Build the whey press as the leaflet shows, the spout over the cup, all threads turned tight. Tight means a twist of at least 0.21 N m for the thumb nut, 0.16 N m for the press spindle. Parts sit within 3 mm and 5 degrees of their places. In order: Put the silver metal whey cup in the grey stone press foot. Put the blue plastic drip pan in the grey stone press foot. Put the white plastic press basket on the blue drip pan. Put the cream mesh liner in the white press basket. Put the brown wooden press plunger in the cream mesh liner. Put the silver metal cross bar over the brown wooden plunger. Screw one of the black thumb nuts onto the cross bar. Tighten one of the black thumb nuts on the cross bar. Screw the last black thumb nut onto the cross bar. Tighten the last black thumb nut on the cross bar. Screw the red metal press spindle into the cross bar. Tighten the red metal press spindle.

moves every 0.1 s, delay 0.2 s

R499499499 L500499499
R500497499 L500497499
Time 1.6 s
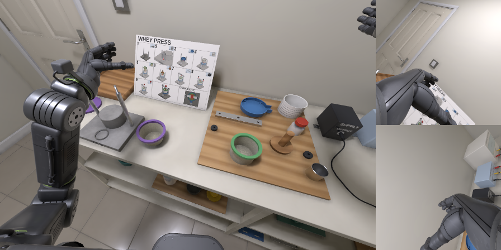C548 R581510346475499597591533524081t513490603i518589604m503590605r489590602l476588586e614505239 L452541351574504567565519426081t513510603i518411604m503411605r489410602l476412586e409609274

R500492499e500492501 L499492499e500492500
R500483498e500484501 L499484499e500484499
R499474498e500475500 L499474499e500475500
R499466498e499470500 L500467498e500469504
R499465498e498468500 L500465498e500468505
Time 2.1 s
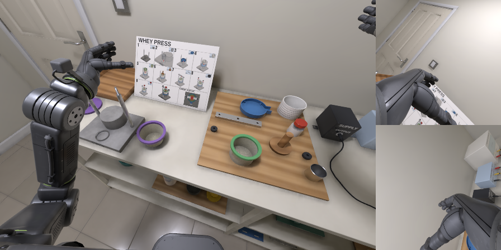C548 R581510346475500597591533524081t513490603i518589604m503590605r489590602l476588586e614505239 L452541351574504567565519426081t513510603i518411604m503411605r489410602l476412586e409608274

R500467499e499469500 L500467499e500469503
R500469499e499469500 L499469499e500470501
R500469499e499470501 L499469499e500470501
R499470499e500470501 L499470499e500471500
R499470498e500471501 L499470498e500471500
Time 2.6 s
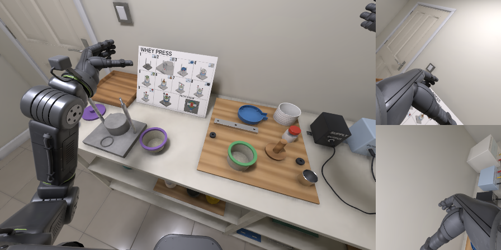C548 R581509346475500597591533524081t513490603i518589604m503590605r489590602l476588586e613506239 L452540351574504567565519426081t513510603i518411604m503411605r489410602l476412586e409609275

R499471498e500471501 L500471499e500472499
R500475498e501472501 L500475499e501474496
R500481499e501477502 L500482499e501480494
R500490499
hold
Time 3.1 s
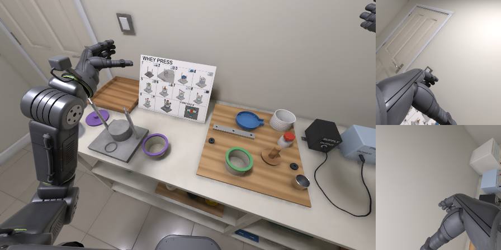C548 R581509346475500597591533524081t513490603i518589604m503590605r489590602l476588586e613506239 L452540351574504567565519426081t513510603i518411604m503411605r489410602l476412586e409609275

hold
hold
hold
B499497494
B497490484
B495482471
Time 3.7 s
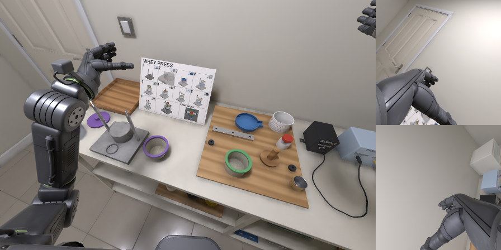C548 R581511346475500597591533524081t513490603i518589604m503590605r489590602l476588586e614505238 L452541351574504567565519426081t513510603i518411604m503411605r489410602l476412586e410609274

L505497497 B492475459
B490469448
B488463439
B486459432
B485456427
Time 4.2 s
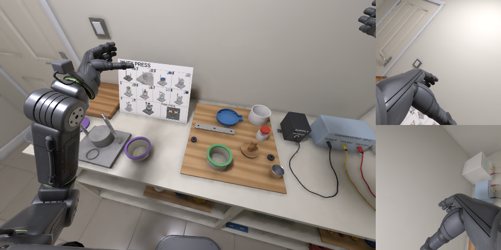C549 R582511346475500597591533524081t513490603i518589604m503590605r489590602l476588586e617506234 L453541351574504567565519426081t513510603i518411604m503411605r489410602l476412586e414609275

B484455423
B483454422
B484455423
B485457427
B486460433
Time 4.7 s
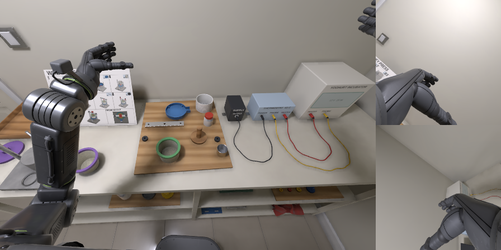C549 R581511345475500597591533524081t513490603i518589604m503590605r489590602l476588586e616506234 L452541351574504567565519426081t513510603i518411604m503411605r489410602l476412586e413609275

B488464440
B490470449
B493476460
B495483473
B497491486
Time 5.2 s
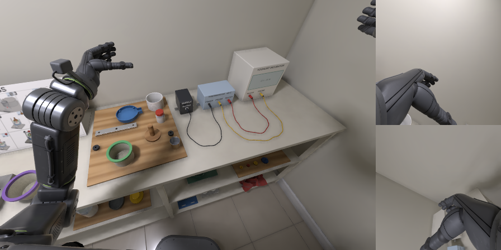C548 R581511346475499597591533524081t513490603i518589604m503590605r489590602l476588586e612505239 L452541351574505567565519426081t513510603i518411604m503411605r489410602l476412586e408609274

hold
hold
hold
hold
hold
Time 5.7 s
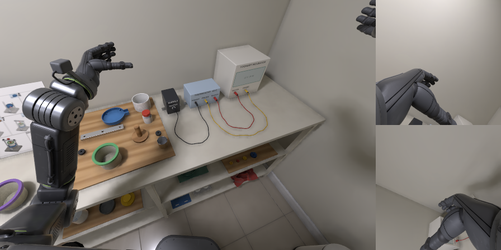C548 R581510346475500597592533524081t513490603i518589604m503590605r489590602l476588586e614505239 L452541351574504567565518426081t513510603i518411604m503411605r489410602l476412586e410609274

hold
hold
hold
hold
L500500499500500501500
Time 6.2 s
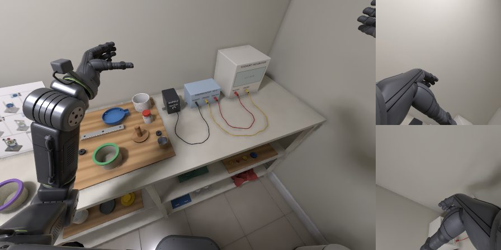C548 R581511346475500597591533524081t513490603i518589604m503590605r489590602l476588586e613505239 L452541351574504567565519426081t513510603i518411604m503411605r489410602l476412586e409609274

L506504501500502506500
L516511504499504514500e497496504
L527522508498508526500e496493507
L538535511498512538500e494489510
L546550512499517550500e490485512
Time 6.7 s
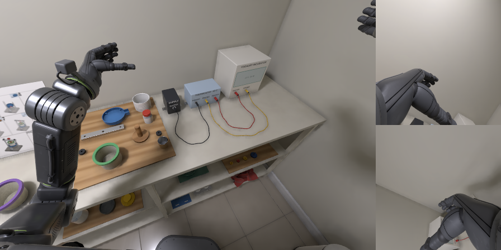C548 R581511346475500597591533524081t513490603i518589604m503590605r489590602l476588586e614505239 L455543352575511565562524425081t513510603i518411604m503411605r489410602l476412586e409607275

L548564511500521560500e487481514
L545577509501526567500e485478514
L537587505502530572500e483476514
L525593501503534572500e483474513
L511594498504536570500e482474511
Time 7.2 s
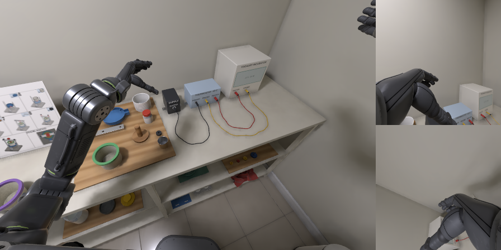C548 R581511346475500597591533524081t513490603i518589604m503590605r489590602l476588586e614505239 L472567356561564547513551415081t513510603i518411604m503410605r489410602l476412586e404601280

L497591496503537565500e483475509
L486583495502536558500
L480571494501533549500
L478557494500528539500
L481541494499521528500
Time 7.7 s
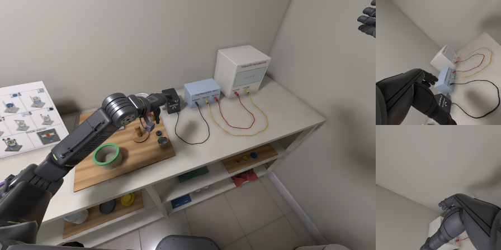C548 R581511346475500597591533524081t513490603i518589604m503590605r489590602l476588586e614505239 L473603356505594534434529430081t513510603i518411604m503410605r489410602l476412586e398592283

L487525495499513518500
L493512497
L497505498
L499502499500501501500
L499500499
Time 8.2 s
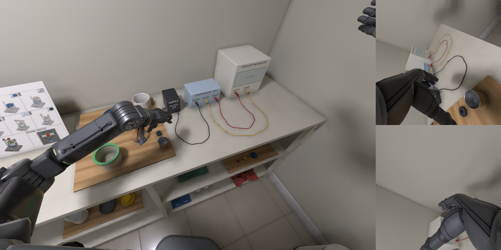C548 R581511346475500597591533524081t513490603i518589604m503590605r489590602l476588586e614505239 L467617354483592535415504448081t513510603i518411604m503410605r489410602l476412586e396589283

hold
hold
hold
hold
L500499498
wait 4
Lr500504501
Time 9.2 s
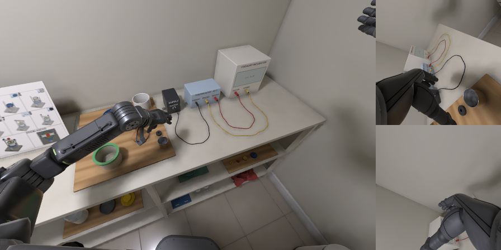C548 R581511346475500597591533524081t513490603i518589604m503590605r489590602l476588586e614505239 L467617354483592535414503448081t513510603i518411604m503410605r489410602l476412586e396589283

Li501500500m501500500r500524499l501513505
Li502500500r501551481l504539502
Lm502500500r502550460l506554481
Lr503530456l504541462
Ll503517464
Ll500501480
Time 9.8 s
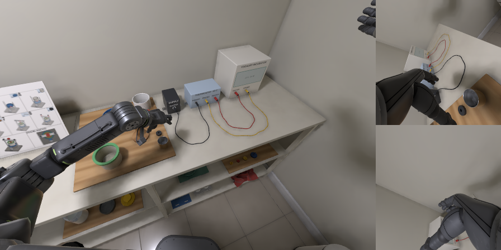C548 R581511346475500597591533524081t513490603i518589604m503590605r489590602l476588586e614505239 L467617354483592535414503448081t513510603i520411604m505410605r492466567l482466571e396589283

Lr500500496
L499502498t500496501i500507501m500504500l500500497
L499510498t500490501i500508501m500510500r500500499
L499522498t500489501i500507501m500512500l501500499
L500535499t500494500i500505500m500505500
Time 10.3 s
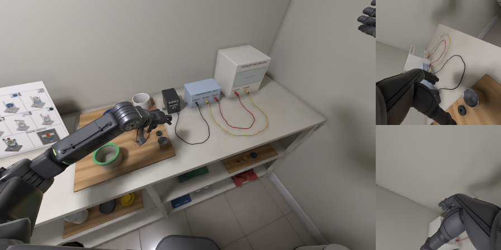C548 R581511346475500597591533524081t513490603i518589604m503590605r489590602l476588586e614505239 L467618354483592535414503448078t513507604i520417605m505414605r492466555l482467550e396589283

L500542499t500496500i500505500m500504500
L500540499t500493501m500504500
L499531498t500498500i501500500m500501500
Li501500500m500501500
L500509498
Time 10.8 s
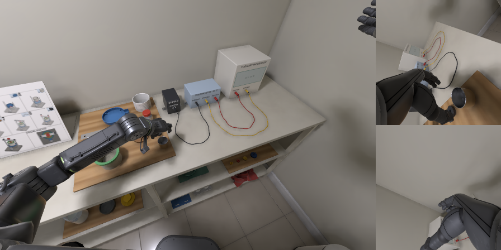C548 R581511346475500597591533524081t513490603i518589604m503590605r489590602l476588586e614505239 L467632354483592535414503448060t513496605i520423605m505424605r492466555l482467550e397594280

Li500501500
hold
hold
hold
L500507500
L500516500
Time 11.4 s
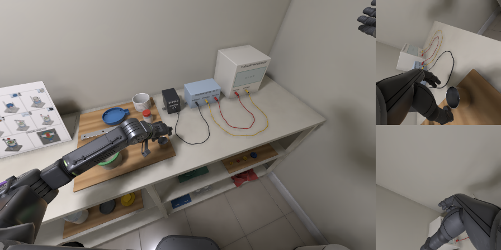C548 R581511346475500597591533524081t513490603i518589604m503590605r489590602l476588586e614505239 L467634354483592535414503448062t513498604i520423605m505423605r492466555l482467550e398595279

L500524500
L499528499
L499526499
L500522499
L500514498
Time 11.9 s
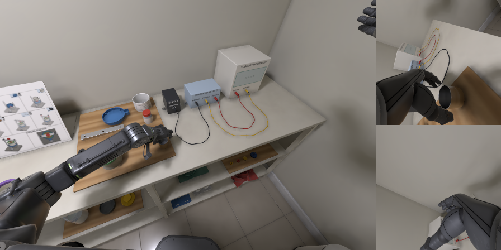C548 R581511346475500597591533524081t513490603i518589604m503590605r489590602l476588586e614505239 L467643354483592535414503448062t513498604i520423605m505423605r492466555l482467550e399598278

hold
hold
Lt500497500i500502500m500503500
Lt500491500i500508500m500508500
Lt500488500i500512500m500512500
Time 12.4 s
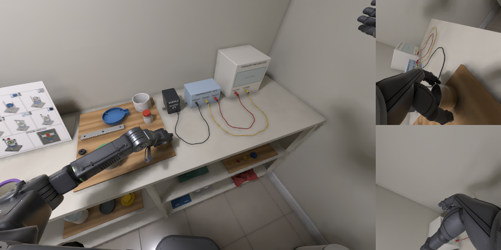C548 R581511346475500597591533524081t513490603i518589604m503590605r489590602l476588586e614505239 L467646354483592535414503448061t513497604i520424605m505424605r492466555l482467550e400599277

Lt500488500i500512500m500512500
Lt500498500i500501500m500501500
Lt500494499i499501499m500501499r500500499l500500499
Lt500488498i499503499m500503498r500500497l500500498
Lt501487498i499505499m500506498
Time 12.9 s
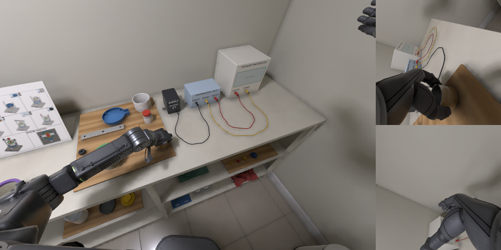C548 R581511346475500597591533524081t513490603i518589604m503590605r489590602l476588586e614505239 L467646354483592535414503448044t513489605i520432605m505432605r492466555l482467550e400599277

L500498499500501500500t501487499i499508500m500508499l501500498
L500489499500502500500m500509499r500500498l501500498
L497478499500504500500t500487498m500508499r500500498
L484466499500510500500r500500498l500500498
L469458499500516500500
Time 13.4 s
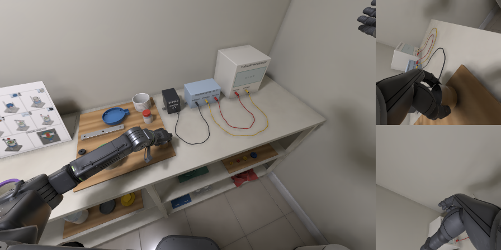C548 R581511346475500597591533524081t513490603i518589604m503590605r489590602l476588586e614505239 L467644354483592535413503450042t513488605i520434606m505434605r492466552l483467547e399598278

L454453499500521500500t501486498r500500498l500500498
L445451499500524500500
L441451498500525500500
L442452499500524499500r500499498l500499499
L452458499500520499500
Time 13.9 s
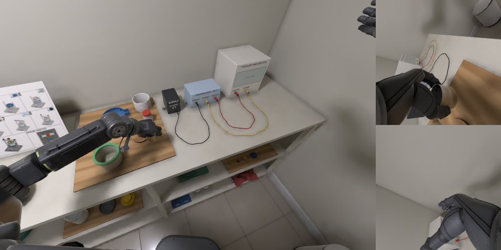C548 R581510346475500597591533524081t513490603i518589604m503590605r489590602l476588586e614506239 L451627354492592538403502474042t513488605i520434606m505434605r492466549l482467545e385581275

L463468499500516498500
L477479499500510499500
hold
Lt500486498i500507499r499499499l500499499
L499498499500501500500
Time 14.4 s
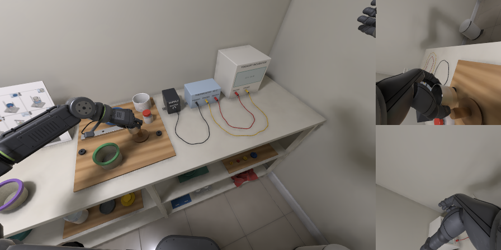C548 R581510346475500597591533524081t513490603i518589604m503590605r489590602l476588586e614505239 L437616354501592539400503494042t513488605i520434606m505434605r492465548l482466544e380573272

hold
hold
hold
hold
B500503506
B500508516
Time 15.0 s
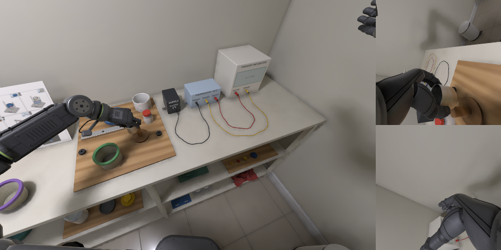C548 R581510346475500597591533524081t513490603i518589604m503590605r489590602l476588586e614505239 L437615354501592539400503495041t513488604i520434605m505434605r491465547l482465543e380573272

B500514527
B499519537
B499524548
B498529557
B498533564
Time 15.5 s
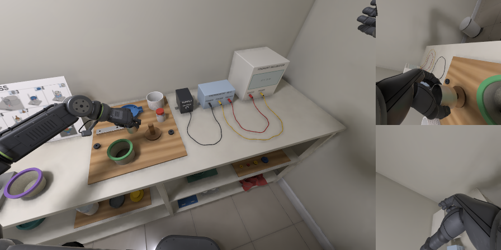C548 R581511346475500597591533524081t513490603i518589604m503590605r489590602l476588586e613505239 L437615354501592539400503495041t513488604i520434605m505434605r491465547l482465543e379573272

B498536570
B497538575
B497540579
B497540580
B497540579
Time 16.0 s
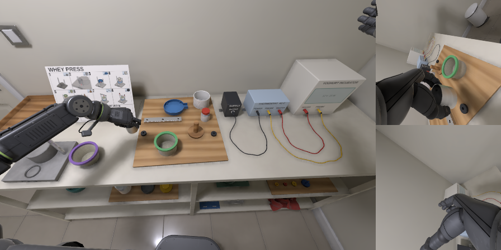C549 R581511346475500597591533524081t513490603i518589604m503590605r489590602l476588586e616505235 L437615353501592539400503495041t513488604i520434605m505434605r491465547l482465543e383573275

Lt502486498i499506499r500499500 B497539577
B497537574
B498535569
B498532562
B499527554
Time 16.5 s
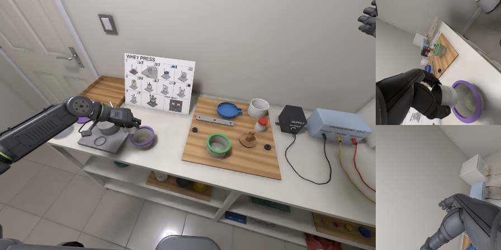C548 R581510346475500597592533524081t513490603i518589604m503590605r489590602l476588586e614505238 L437615353501592539400504495042t514488605i520434605m505434605r491464547l482465543e380573271

B499522544
B499517534
B499512523
B500506512
hold
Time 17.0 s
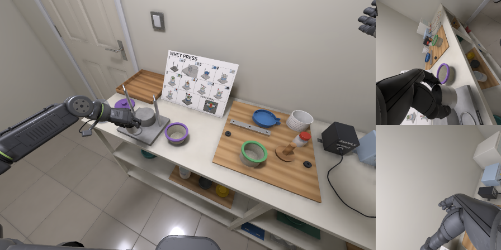C548 R581510346475500597592533523081t513490603i518589604m503590605r489590602l476588586e616506237 L438615353501592539400504495042t514488605i520434605m505434605r491464547l482465543e382573273

hold
hold
Lt500486498
hold
hold
